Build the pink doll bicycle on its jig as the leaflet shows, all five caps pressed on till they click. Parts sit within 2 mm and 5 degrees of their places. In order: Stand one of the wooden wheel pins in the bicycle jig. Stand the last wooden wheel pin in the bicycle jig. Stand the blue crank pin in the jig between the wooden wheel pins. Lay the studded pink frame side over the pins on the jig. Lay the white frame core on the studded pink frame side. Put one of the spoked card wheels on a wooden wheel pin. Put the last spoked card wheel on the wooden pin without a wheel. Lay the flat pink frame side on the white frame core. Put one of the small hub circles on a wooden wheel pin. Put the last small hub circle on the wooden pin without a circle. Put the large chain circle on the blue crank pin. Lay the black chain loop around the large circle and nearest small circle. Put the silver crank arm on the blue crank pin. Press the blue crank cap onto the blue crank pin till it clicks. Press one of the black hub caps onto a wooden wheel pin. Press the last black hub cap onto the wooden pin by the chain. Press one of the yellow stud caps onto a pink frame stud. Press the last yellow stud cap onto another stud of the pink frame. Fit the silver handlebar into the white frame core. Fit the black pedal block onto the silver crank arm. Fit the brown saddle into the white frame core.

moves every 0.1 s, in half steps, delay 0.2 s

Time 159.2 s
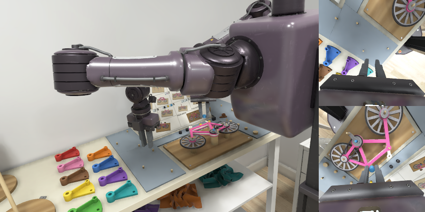C522 R539616489500600500402500520017e604514506 L474614438500600500585500448019e453523371

R516504428
R504518449
R501520472
R501514492e487502495
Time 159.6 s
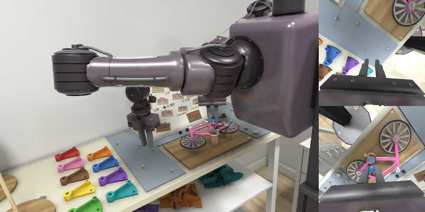C522 R542617473500600500402500520017e601516506 L474614438500600500585500448019e453523371

R502508500e494498497
R504504500e496502498
Re498506500
hold
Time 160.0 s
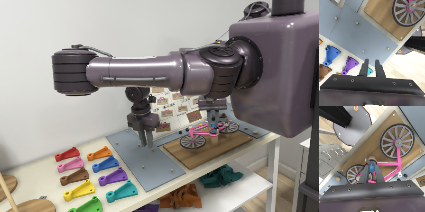C522 R542619472500600500402500520017e599516505 L474614438500600500585500448019e453523371

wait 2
R502500500
R502502500
R502504500
R502508500
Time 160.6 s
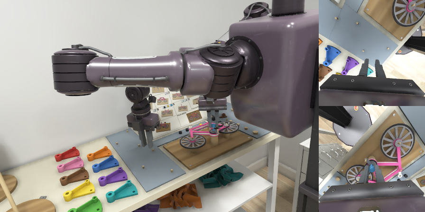C522 R542619472500600500402500520017e599517505 L474614438500600500585500448019e453523371

R502510500
R502510500
R504510500
R504508500
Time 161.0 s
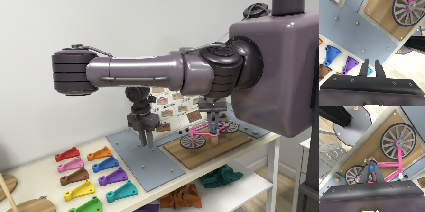C522 R542621472500600500402500520017e599518506 L474614438500600500585500448019e453523371

hold
hold
hold
R502504500
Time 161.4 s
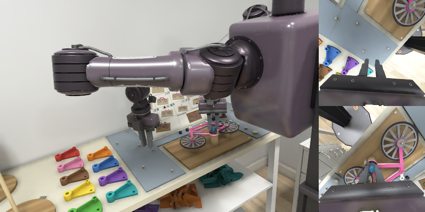C522 R542623472500600500402500520017e599519506 L474614438500600500585500448019e453523371

R502506500
R504508500
R504510500
hold
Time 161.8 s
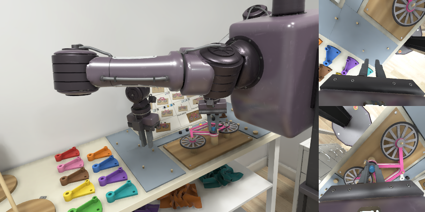C522 R542623472500600500402500520017e598519506 L474614438500600500585500448019e453523371

hold
R502502502
R502498502
R502496502502500500500
hold
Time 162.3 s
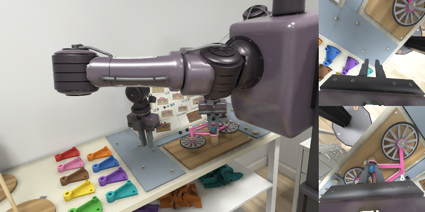C522 R542623472500600499402500519017e598519506 L474614438500600500585500448019e453523371

hold
R502498500500500500510
hold
hold
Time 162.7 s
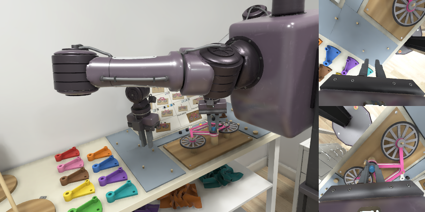C522 R542623472501600500402501519017e598519506 L474614438500600500585500448019e453523371

hold
R504498498
R504484498
R500468502500502500500
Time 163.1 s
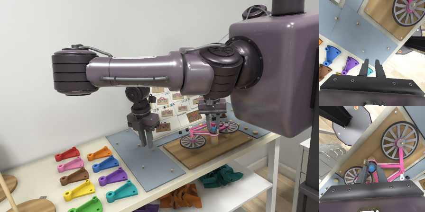C522 R542623472501600500402501519027e598519506 L474614438500600500585500448019e453523371

R480464520500518500500
R457470543500536500500
R440480559500550500500e477500491
R431488566500560500500e466506488
